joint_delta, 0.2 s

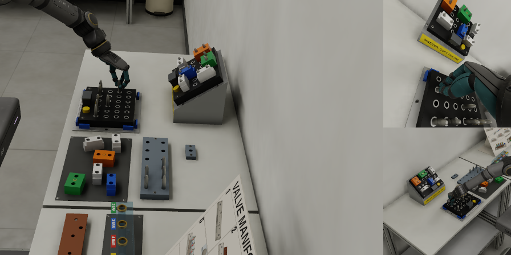R joints -48 28 -6 100 -47 44 102, 474 261 59, 3 5 -100, 91 -42 1, 0, tips 12 31 104, 18 40 105, 3 47 105. Torso joints 525. Base. Camera 569 -1222 880, 8 83 -55, 100 -5 8

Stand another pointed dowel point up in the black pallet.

R505510510500482503518500t500507498i500502500m500496499 B500500500
